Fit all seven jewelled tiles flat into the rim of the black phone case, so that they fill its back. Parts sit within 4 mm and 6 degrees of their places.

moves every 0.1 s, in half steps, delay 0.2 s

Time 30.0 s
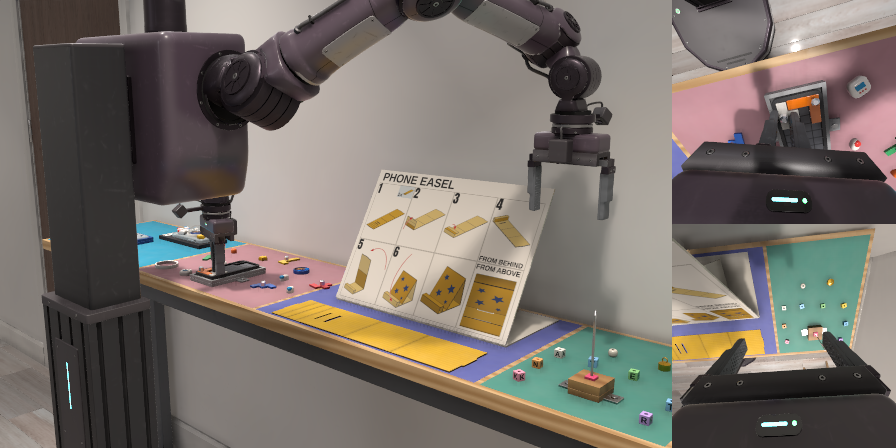C511 R592555549500600500570500429110e527465514 L430610671500600500456500590016e366509693

L499466498500502500514
L509460495500520500500
L518462490500540500500
L527476487500558500500e536490512
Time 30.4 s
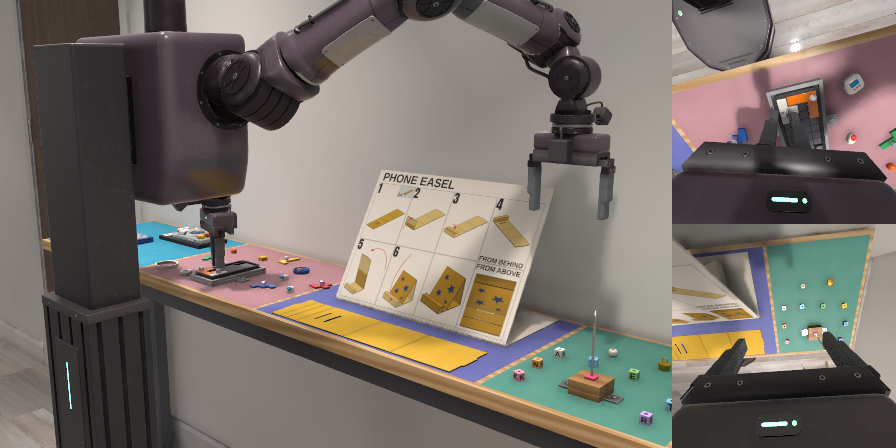C511 R592554549500600500570500429110e527465514 L430605671500600500458500591016e365508692

L534492486500568500500e549492514
L534498484500572500500e552496513
L534500484500574500500e551498511
L534500484501574497500e549496507
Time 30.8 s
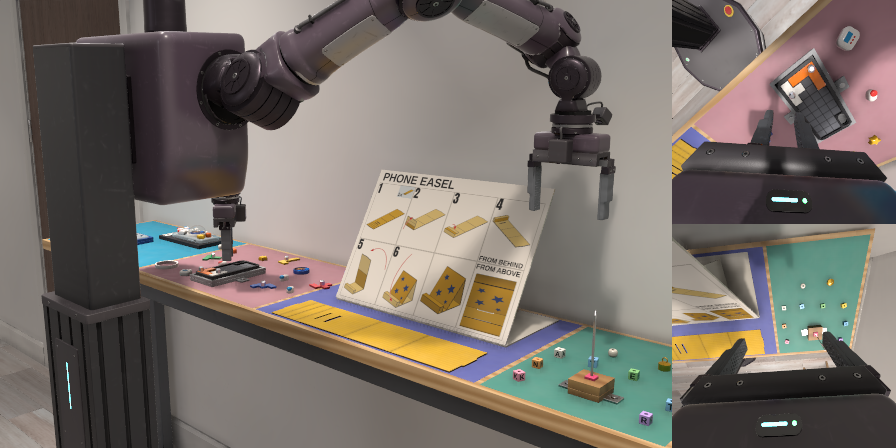C511 R592555549500600500570500429110e528465514 L436601669500600500497500600030e372506695

L533500482501574497500
L534498484500574500500
L535498485500574500500
L534500484500574500500
